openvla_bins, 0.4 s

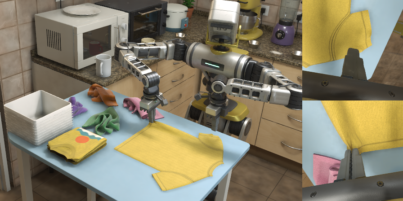R 3 85 1741, 2 83 55, -59 46 -67, 2. L 268 115 1632, -1 86 51, 59 -41 70, 0. Base. Camera 906, 6 -89 -46

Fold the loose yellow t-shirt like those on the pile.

124 124 120 139 132 122 0 117 120 104 133 129 125 0 128 128 128
